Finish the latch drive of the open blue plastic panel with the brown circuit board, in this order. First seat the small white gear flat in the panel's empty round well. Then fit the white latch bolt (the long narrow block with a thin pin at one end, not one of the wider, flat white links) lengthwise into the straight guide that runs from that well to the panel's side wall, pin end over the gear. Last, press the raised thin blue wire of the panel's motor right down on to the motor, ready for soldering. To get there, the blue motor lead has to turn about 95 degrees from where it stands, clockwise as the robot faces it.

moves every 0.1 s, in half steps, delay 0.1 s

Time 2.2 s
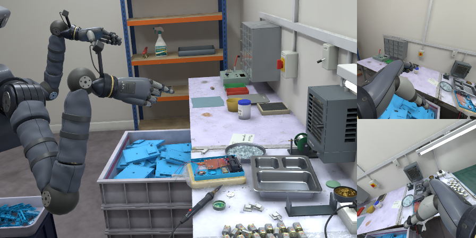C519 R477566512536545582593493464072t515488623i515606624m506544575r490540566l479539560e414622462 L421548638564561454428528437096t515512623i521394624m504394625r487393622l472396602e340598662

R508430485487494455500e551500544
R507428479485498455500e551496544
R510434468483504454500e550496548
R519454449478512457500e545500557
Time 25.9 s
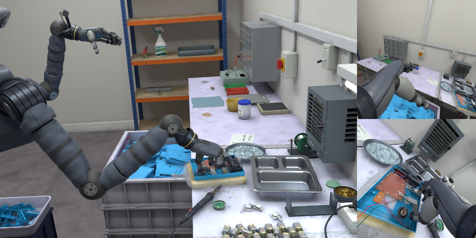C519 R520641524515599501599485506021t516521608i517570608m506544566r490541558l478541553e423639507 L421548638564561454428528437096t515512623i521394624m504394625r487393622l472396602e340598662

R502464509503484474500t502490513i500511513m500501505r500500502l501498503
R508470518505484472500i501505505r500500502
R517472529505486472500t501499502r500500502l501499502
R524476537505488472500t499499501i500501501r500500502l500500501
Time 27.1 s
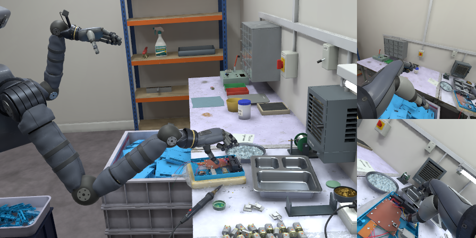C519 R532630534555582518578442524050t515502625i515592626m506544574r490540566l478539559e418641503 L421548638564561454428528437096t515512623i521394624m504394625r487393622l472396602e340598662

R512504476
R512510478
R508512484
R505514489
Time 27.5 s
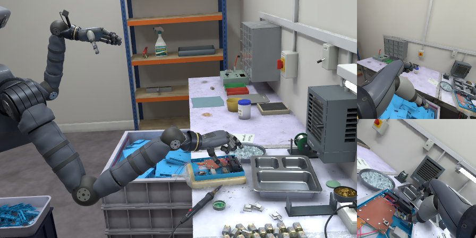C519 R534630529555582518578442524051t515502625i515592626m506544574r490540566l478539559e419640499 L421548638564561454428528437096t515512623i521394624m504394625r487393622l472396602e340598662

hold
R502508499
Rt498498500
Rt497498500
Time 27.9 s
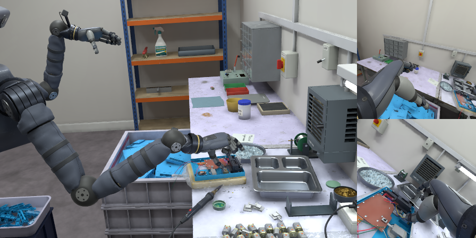C519 R535631528555582518578442524050t517503625i515592626m506544574r490540566l478539559e419639498 L421548638565561454428528437096t515512623i521394624m504394625r487393622l472396602e340598662

R502504499
R502488499t496498499
R500466500t496492499i500506500
R492448500t499486498i500513498
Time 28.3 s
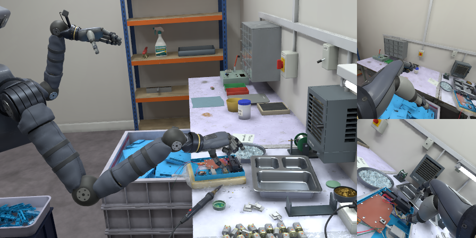C519 R535630528554582518578443524052t514501624i515592626m506544574r490540566l478539559e420639498 L421548638564561454428528437096t515512623i521394624m504394625r487393622l472396602e340598662

R478442497t501488499i500512498
R461438492t502493499
R447436491e494502492
R443438490
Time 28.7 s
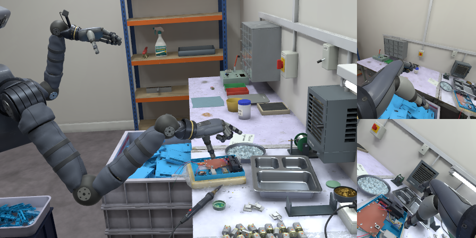C519 R529617526555582518578442524072t515488623i515605624m506544574r490540566l478539559e421638497 L421548638564561454428528437096t515512623i521394624m504394625r487393622l472396602e340598662

R447444491
R459456492
R472470495
R486484498
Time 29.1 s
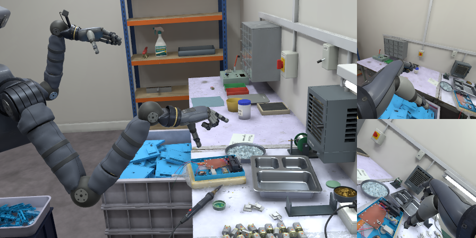C519 R519606525555582518578442524072t515487623i515605624m506544574r490540566l478539559e420638495 L421548638564561454428528437096t515512623i521394624m504394625r487393622l472396602e340598662

hold
hold
hold
hold
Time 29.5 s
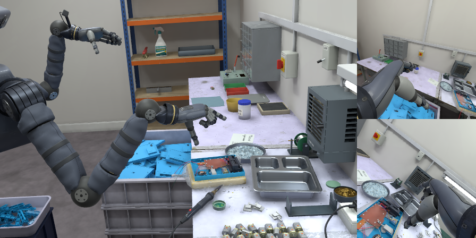C519 R518605525555582518578442524072t515487623i515605624m506544574r490540566l478539559e421637494 L421548638564561454428528437096t515512623i521394624m504394625r487393622l472396602e340598662

hold
hold
hold
hold
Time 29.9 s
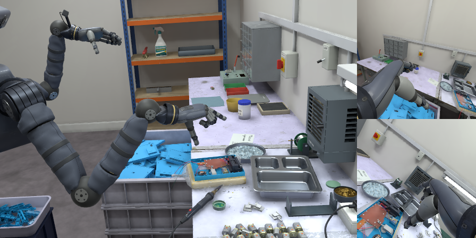C519 R518605525555582518578442524072t515487623i515605624m506544574r490540566l478539559e421637494 L421548638564561454428528437096t515512623i521394624m504394625r487393622l472396602e340598662

hold
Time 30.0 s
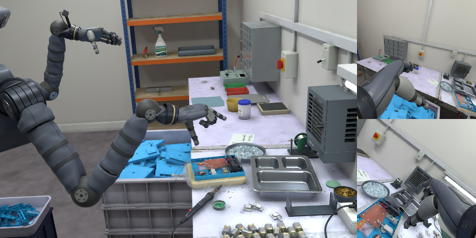C519 R518605525555582518578442524072t515487623i515605624m506544574r490540566l478539559e421637494 L421548638564561454428528437096t515512623i521394624m504394625r487393622l472396602e340598662

hold
hold
hold
hold
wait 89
done
